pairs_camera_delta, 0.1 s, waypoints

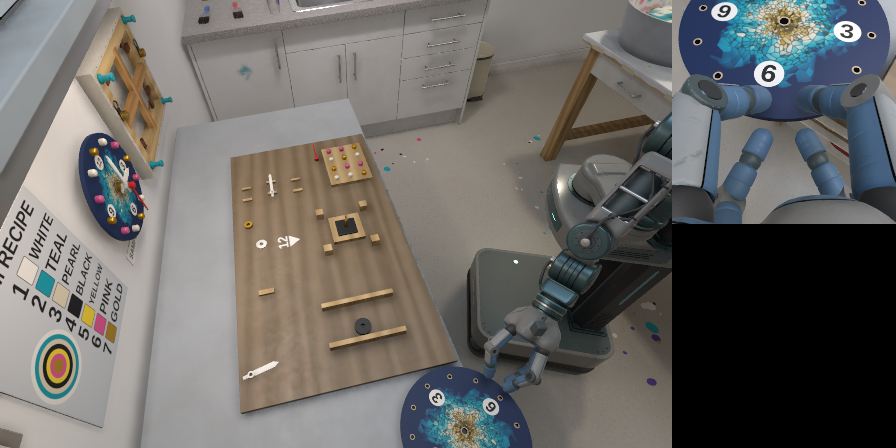R 346 317 764, -50 86 14, -19 -26 95, 37, tips 0 -28 158, 28 0 158, 0 28 158, -28 0 157. Base. Camera 839, -6 -63 -77

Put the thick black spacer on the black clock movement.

position x=+3 y=-25 z=-20 rotation rx=+9.2 ry=+6.3 rz=-5.8 grip=+5 thumb thumb_x=+0 thumb_y=-4 thumb_z=+0 index index_x=+4 index_y=+0 index_z=+0 middle middle_x=+0 middle_y=+4 middle_z=+0 ring ring_x=-4 ring_y=+0 ring_z=+0 | base forward=+0 left=+0 turn_left=+0.0
